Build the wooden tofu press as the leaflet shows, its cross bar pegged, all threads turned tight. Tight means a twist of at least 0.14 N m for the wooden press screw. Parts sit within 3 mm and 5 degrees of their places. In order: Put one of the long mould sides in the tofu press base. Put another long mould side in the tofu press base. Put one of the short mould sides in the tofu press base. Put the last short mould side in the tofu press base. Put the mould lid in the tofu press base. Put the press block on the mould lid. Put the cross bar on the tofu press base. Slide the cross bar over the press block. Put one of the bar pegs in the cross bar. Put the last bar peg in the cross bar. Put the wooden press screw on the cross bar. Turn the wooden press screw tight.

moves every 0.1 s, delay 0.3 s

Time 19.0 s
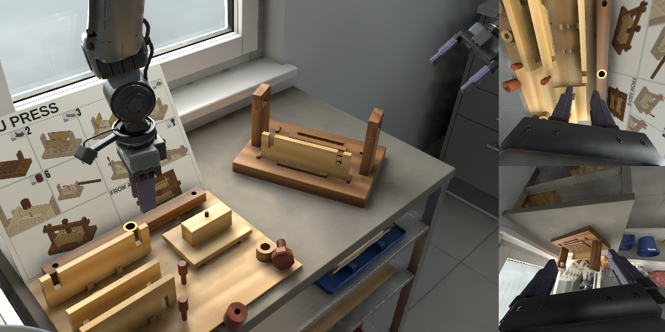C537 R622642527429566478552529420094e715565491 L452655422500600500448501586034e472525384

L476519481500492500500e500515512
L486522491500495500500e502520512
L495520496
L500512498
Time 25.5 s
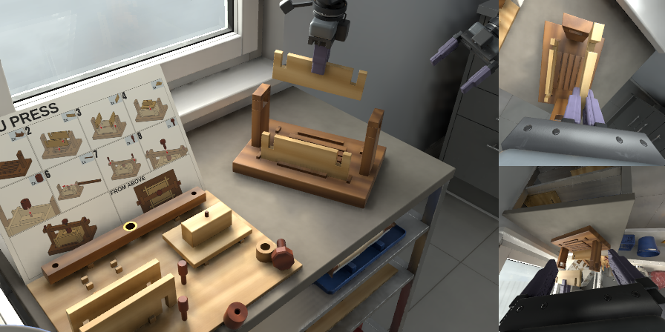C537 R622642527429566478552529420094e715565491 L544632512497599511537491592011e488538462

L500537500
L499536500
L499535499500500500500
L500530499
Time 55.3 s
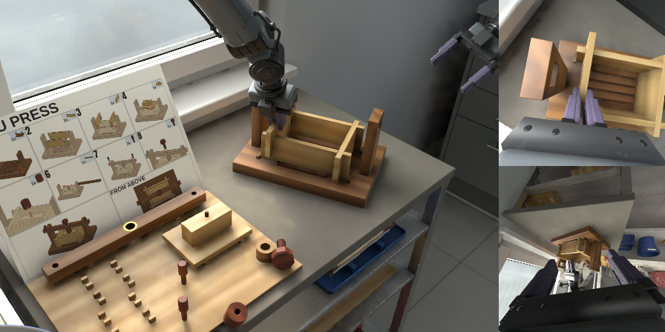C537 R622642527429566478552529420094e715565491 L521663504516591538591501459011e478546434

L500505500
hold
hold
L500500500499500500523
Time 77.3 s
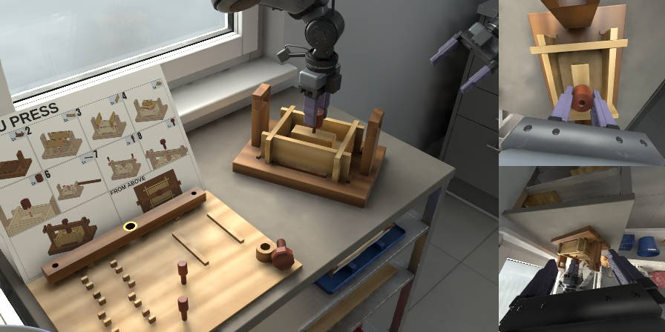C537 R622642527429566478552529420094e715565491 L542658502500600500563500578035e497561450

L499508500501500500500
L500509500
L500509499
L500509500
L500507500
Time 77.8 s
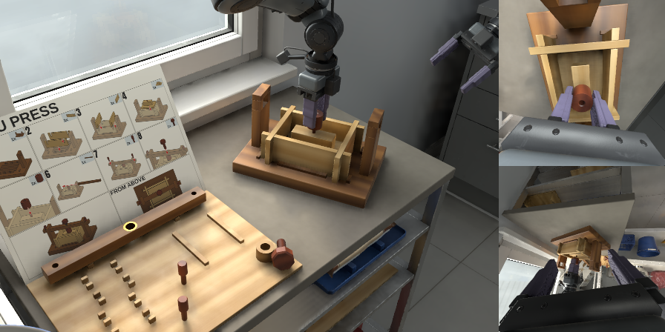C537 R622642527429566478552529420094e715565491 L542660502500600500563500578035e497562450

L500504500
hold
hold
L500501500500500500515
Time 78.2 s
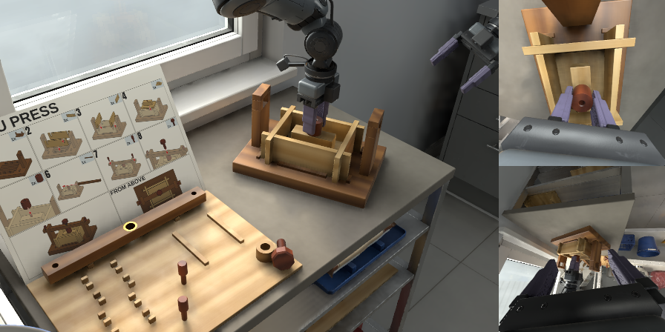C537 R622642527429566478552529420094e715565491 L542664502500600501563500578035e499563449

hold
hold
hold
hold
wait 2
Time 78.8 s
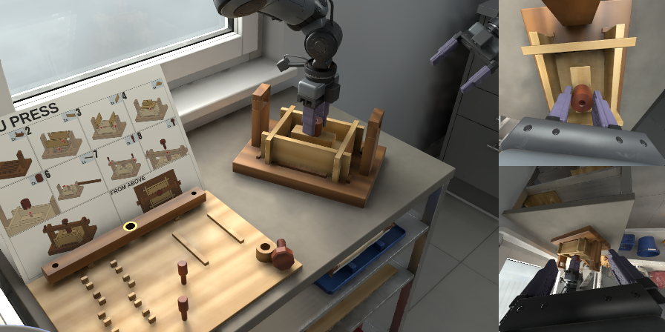C537 R622642527429566478552529420094e715565491 L542664502500600500563500578050e499563450

hold
L499490500500500500493
L499478500
L494465497500498500500
L488458492500494500500
L476466484500489500500e473478486
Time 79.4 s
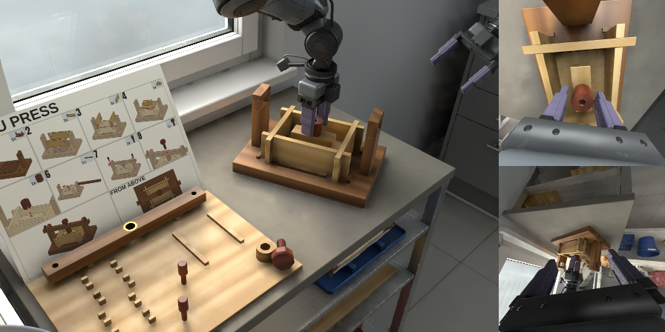C537 R623642527429566478552529420094e715565491 L542662502500600500563500578050e498562449

L465479477499485500500e469475479
L459494472499483500500e472482468
L459505471499482500500
L460510471500481500500
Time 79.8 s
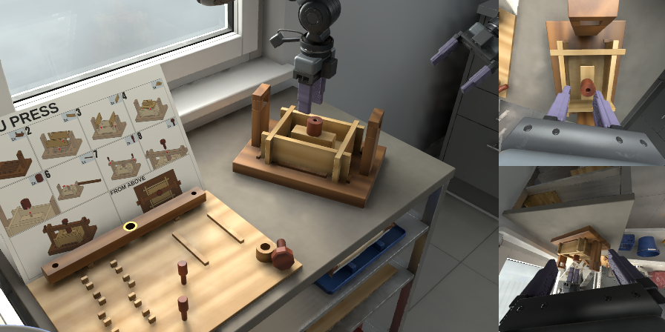C537 R623642527429566478552529420094e715565491 L536647498500600501556499583043e489555445

L459511472500482500500
L458511472500482500500
L458510473500482500500
L458511471500482500500
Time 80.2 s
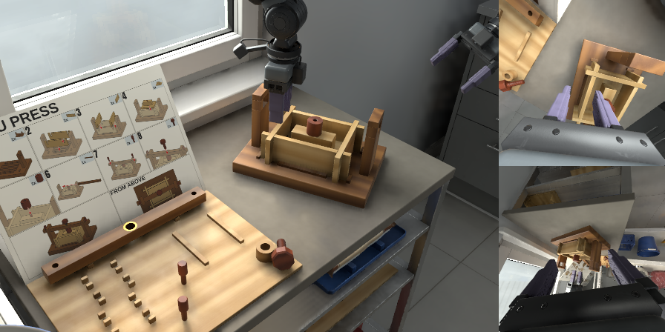C537 R622642527429566478552529420094e715565491 L516648484500600500527500596043e477548425

L458511472500481500500
L459510472500481500500
L459510472500482500500
L458510472500482500500
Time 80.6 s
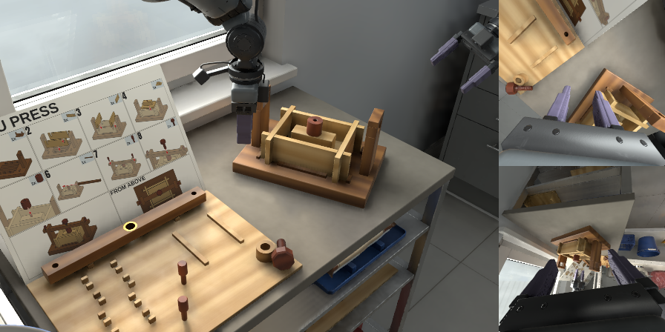C537 R622642527429566478552529420094e715565491 L497652471500600500499500600043e474543411

L459510472500482500500
L459511472501482500500
L458511472501482500500
L458510472500482500500
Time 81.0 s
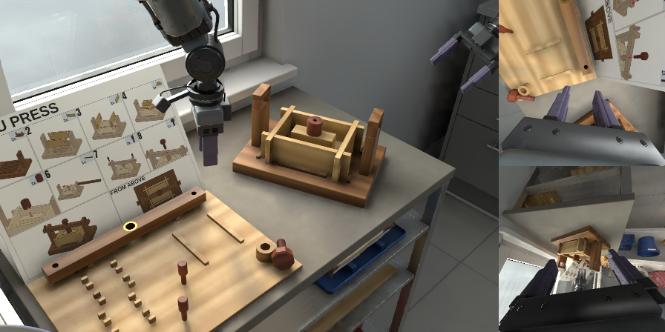C537 R622642527429566478552529420094e715565491 L478657459500600500471500596043e472539401

L461512474500482500500
L467519478500485500500
L475525483500489500500
L487525491500494501500
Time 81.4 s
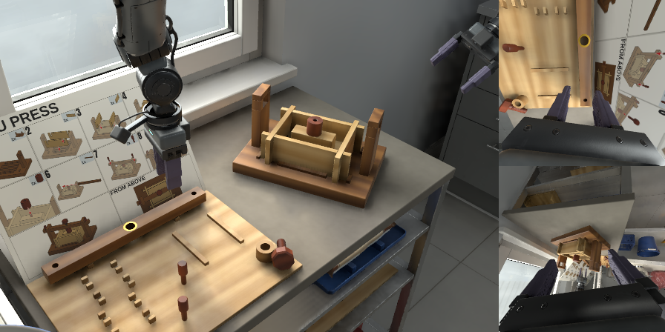C537 R622642527429566478552529420094e715565491 L460662446500600500445500583043e473538397

L496521497
L500512499
L500503500500500500500
hold
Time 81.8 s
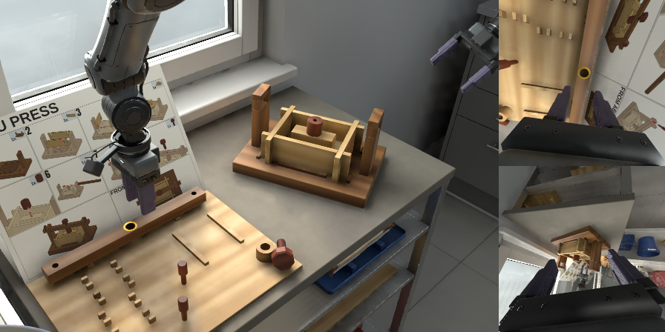C537 R622642527429566478552529420094e715565491 L451672440500600500434500575043e475545400

hold
hold
hold
L500506500
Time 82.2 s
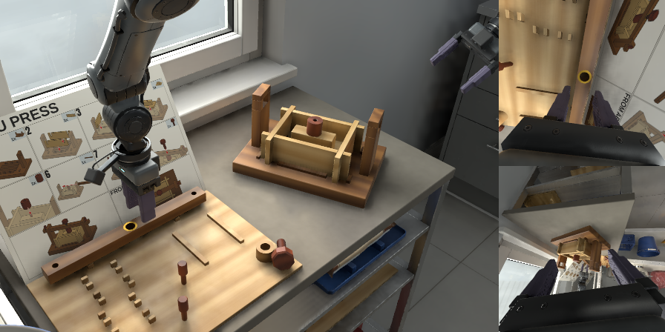C537 R622642527429566478552529420094e715565491 L451674440500600500434500575043e476546401

L500513501
L501519501
L500520500
L500518500
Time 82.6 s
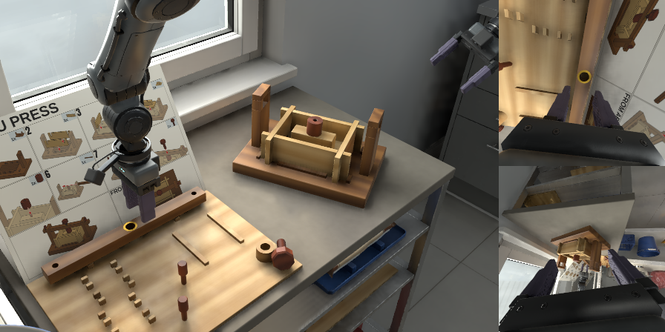C537 R622642527429566478552529420094e715565491 L450676440500600500434500575043e477548402

L500514500
L500508500
hold
hold
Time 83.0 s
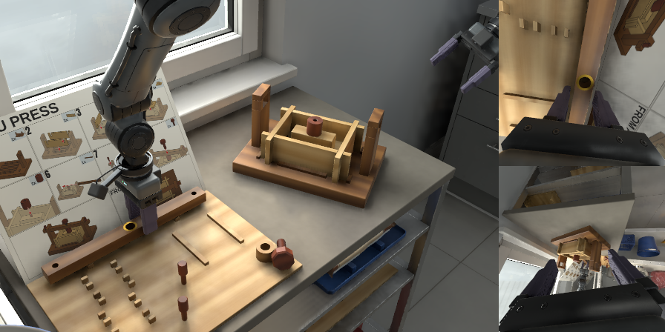C537 R622642527429566478552529420094e715565491 L451684440500600500434500575043e480554408

L500500500499500500500
hold
hold
L500500500500500500460
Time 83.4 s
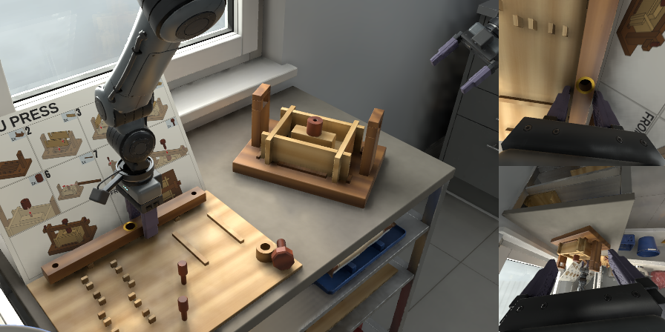C537 R622642527429566478552529420094e715565491 L451685440500600500434500575043e481555408

L499500500500500500460
L500500500500500500460
hold
L500500500500500500470
hold
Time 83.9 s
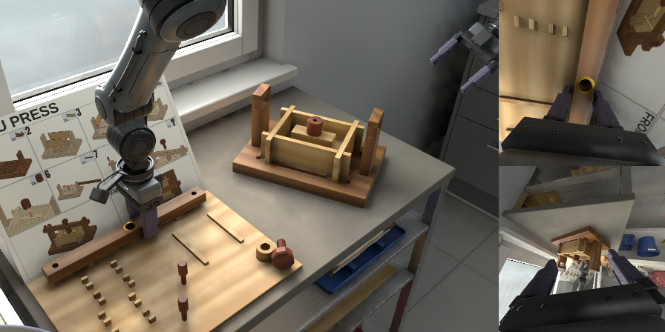C537 R622642527429566478552529420094e715565491 L451685440500600499434500575034e481555408

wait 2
L500491500
L502481500
L509473500500502500500
L521471501500505499500
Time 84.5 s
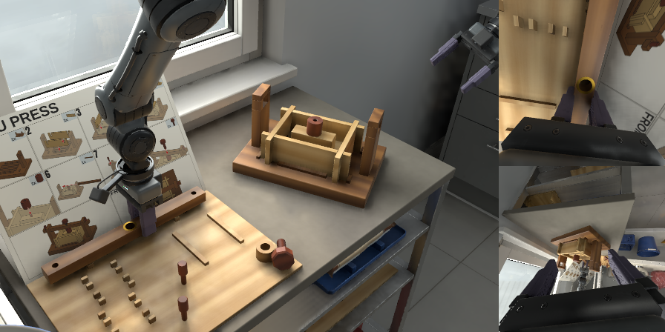C537 R622642527429566478552529420094e715565491 L451685440500600499434500575029e481555408

L536478502500507499500
L547486502500509498500
L551490503500510498500
L551491503500510498500e498493495
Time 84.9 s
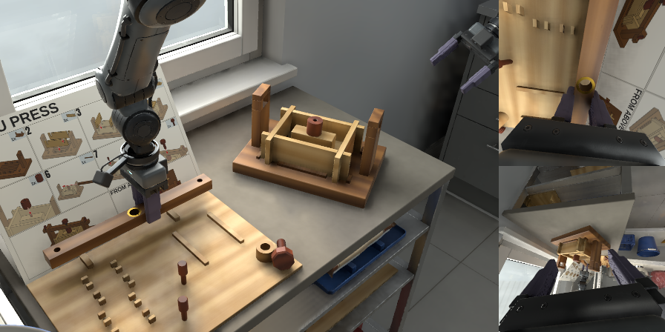C537 R622642527428566478552529420094e715565491 L455675440500600500436500577029e476546400

L551491502500510498500
L550491503501510498500
L551492503500510498500
L552492503500510499500
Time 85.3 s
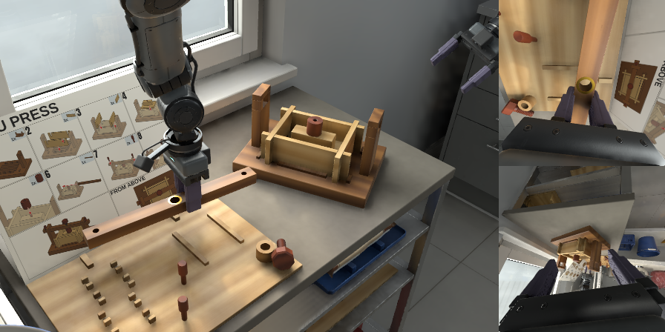C537 R622642527429566478552529420094e715565491 L477669441502600499449502586029e475541395

L551491504500510499500
L551491502500510498500
L551491502500510498500
L551491503500510498500
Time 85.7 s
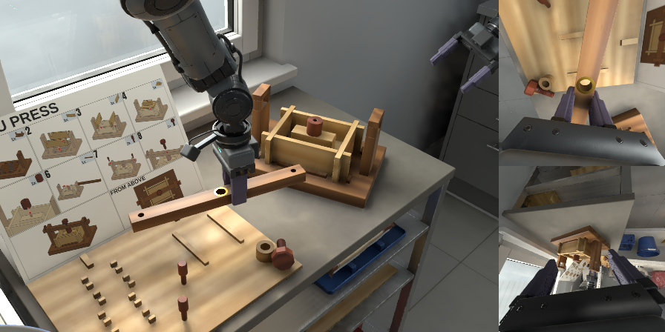C537 R622642527429566478552529420094e715565491 L503665443504600499465502593029e476544395

L551491503500510498500
L551491503500510499500e509519516
L551491502500510499500e511521519
L551491503500510498500e514523519
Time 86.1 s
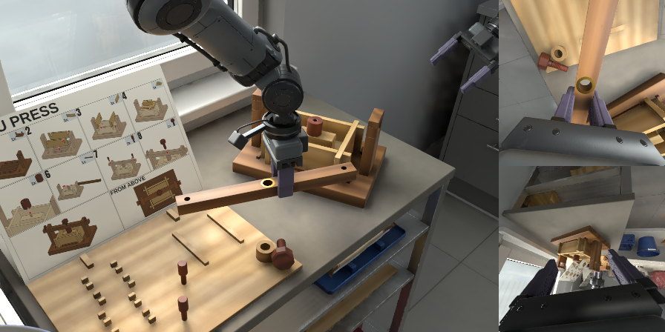C537 R622642527429566478552529420094e715565491 L526661444507600499480503598029e479550398

L551491502500511498500e518526521
L551491503500511499500e522528524
L551491503500510499500e526528525
L551491502500510499500e530528527
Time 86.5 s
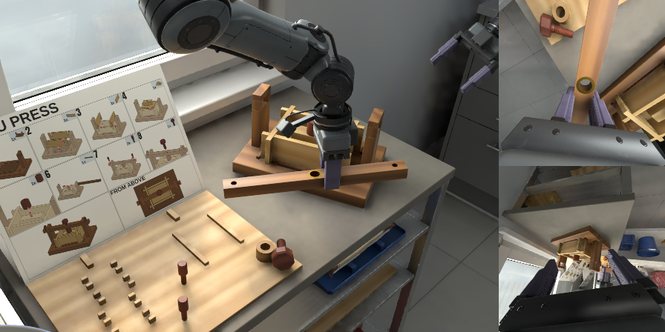C537 R622642527429566478552529420094e715565491 L546658445508600498493503600029e483558404

L551491502500510499500
L551491503500510498500
L551491503500510498500e541521536
L551491503500510499500e541512551
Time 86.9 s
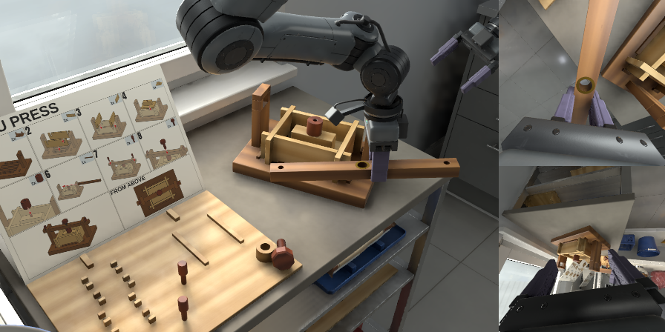C537 R622642527429566478552529420094e715565491 L572653447510599497512502599029e499573419

L551491504500510499500e542504559
L551491503500510499500e544497560
L550491502500510499500e547491557
L550490502500511499500e550485553
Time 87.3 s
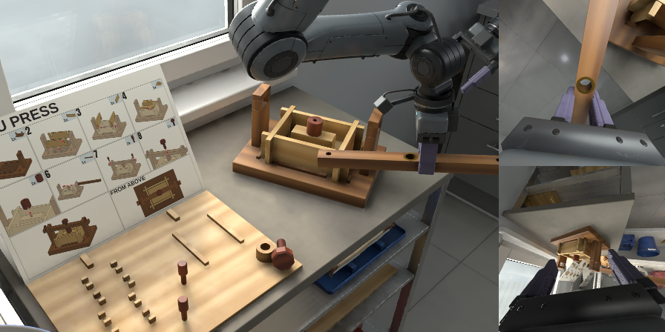C537 R622642527429566478552529420094e715565491 L592650448512599496525501597029e512579433

L549491504500511499500e551480548
L545493507500510499500e548476542
L526499515500508499500e526478530
L504505521500505499500e503485517
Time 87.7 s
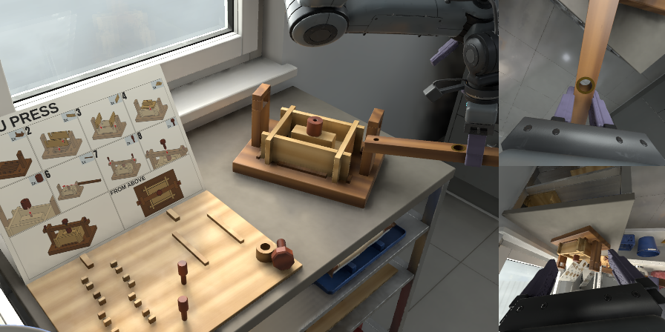C537 R622642527429566478552529420094e715565491 L618646449513599494543500591029e539573463

L491508519499503499500
L488507513
L493503507
hold
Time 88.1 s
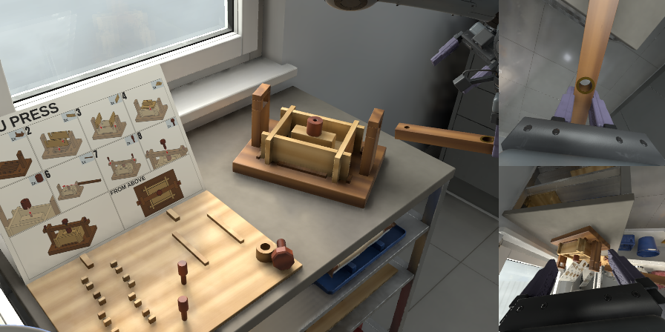C537 R623642527429566478552529420094e715565491 L627646455513599493551500586029e546567472

hold
hold
hold
hold
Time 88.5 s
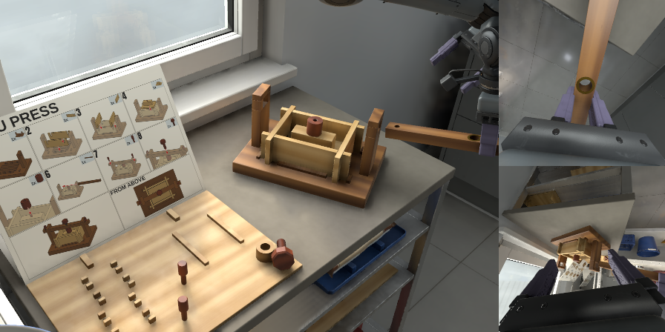C537 R622642527429566478552529420094e715565491 L624648459513599492552500585029e542566472

hold
L494499502501500500500
L489499504
L490500504
L494499502
L497497499
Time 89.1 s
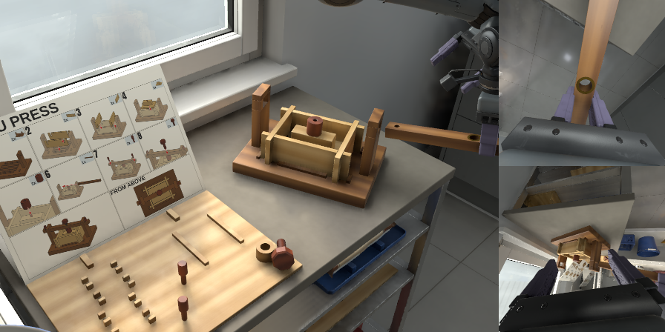C537 R623642527429566478552529420094e715565491 L623648459514599492552500585029e541566472

L498496498500499501500
L498500501501498502500
L498505506502496504500
L499512511503494507500
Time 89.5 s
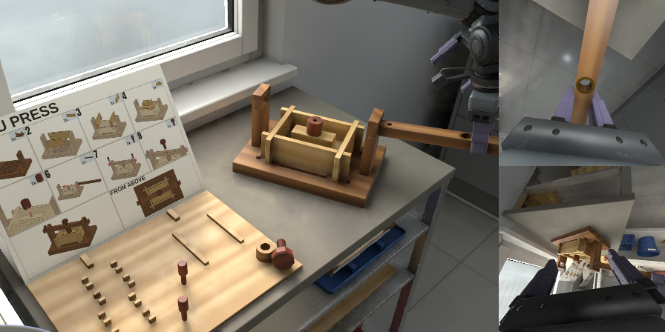C537 R622642527429566478552529420094e715565491 L620647460514599492553499585029e538565472

L501516514504492508500
L501515514505493508500
L498513512504494507500
L496507509
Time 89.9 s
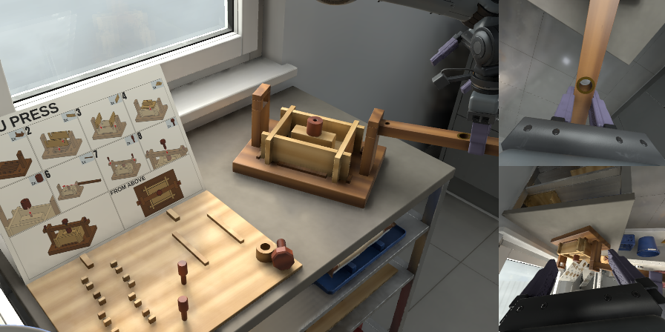C537 R622642527429566478552529420094e715565491 L619651463507600496547500588029e544566472

L496502504
L497500502
L499499500500500500500
L500499500
